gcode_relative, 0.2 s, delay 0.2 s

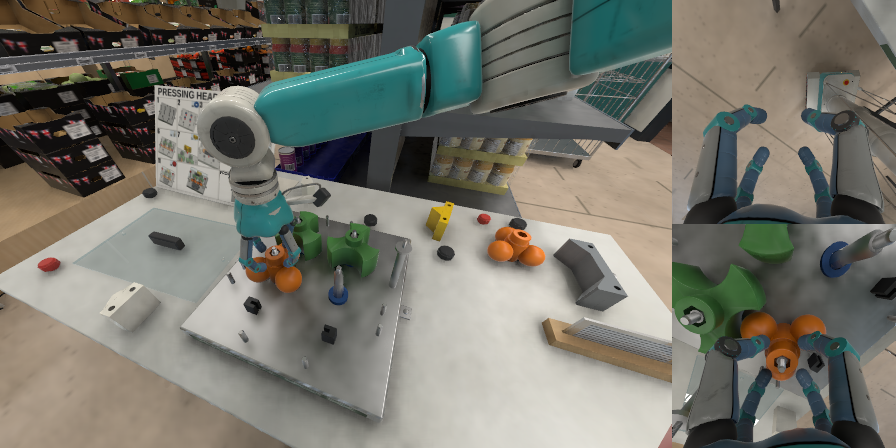R 428 -46 924, 1 1 -100, -55 84 0, 45, tips 0 -30 123, 29 0 123, 0 29 123, -29 0 123. L 272 421 1014, 1 0 -100, 67 -74 1, 54, tips 0 34 123, 33 0 123, 0 -34 123, -33 0 123. Base. Head -25 42. Camera 152 -35 1222, 67 -31 -67, -42 -91 0

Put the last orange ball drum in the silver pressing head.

T1 G91 G1 X-0.7 Y-0.3 Z11.2 A0.0 B0.0 C0.0 S45.3
T2 G91 G1 X0.0 Y0.0 Z0.0 A0.0 B0.0 C0.0 S54.0
